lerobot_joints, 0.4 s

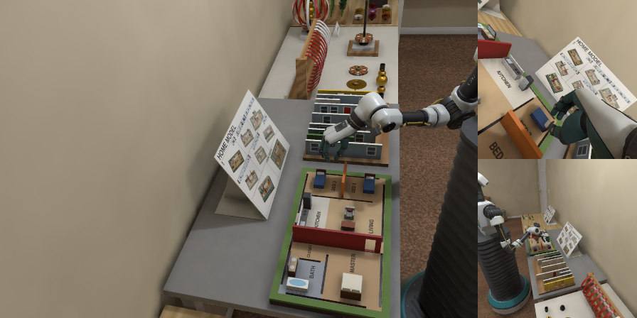R joints -6 22 117 6 -68 20, 432 -337 141, 12 -5 -99, 98 -16 13, 14, tips 15 32 124, 24 62 126, 6 61 125, -9 40 65, -21 39 60. Torso joints 449. Base. Camera 909 710 1078, -11 -77 -62, -96 24 -12
{"j1.pos": -6.3, "j2.pos": 21.7, "j3.pos": 117.4, "j4.pos": 6.4, "j5.pos": -67.6, "j6.pos": 19.7, "grip.pos": 15, "thumb_x.pos": 14.9, "thumb_y.pos": 32.3, "thumb_z.pos": 124.3, "index_x.pos": 23.8, "index_y.pos": 61.9, "index_z.pos": 125.8, "middle_x.pos": 5.9, "middle_y.pos": 61.1, "middle_z.pos": 124.9, "ring_x.pos": -9.4, "ring_y.pos": 40.0, "ring_z.pos": 65.5, "little_x.pos": -21.2, "little_y.pos": 39.1, "little_z.pos": 59.7, "t1.pos": 448.9, "forward.pos": 0.0, "left.pos": 0.0, "turn_left.pos": 0.0}

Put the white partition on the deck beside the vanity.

{"j1.pos": -7.1, "j2.pos": 23.0, "j3.pos": 117.5, "j4.pos": 5.4, "j5.pos": -67.5, "j6.pos": 22.7, "grip.pos": 14, "thumb_x.pos": 15.0, "thumb_y.pos": 32.3, "thumb_z.pos": 124.4, "index_x.pos": 23.7, "index_y.pos": 61.8, "index_z.pos": 125.8, "middle_x.pos": 5.9, "middle_y.pos": 61.1, "middle_z.pos": 124.9, "ring_x.pos": -9.4, "ring_y.pos": 40.0, "ring_z.pos": 65.6, "little_x.pos": -20.9, "little_y.pos": 39.1, "little_z.pos": 58.9, "t1.pos": 448.9, "forward.pos": 0.0, "left.pos": -0.1, "turn_left.pos": 0.0}
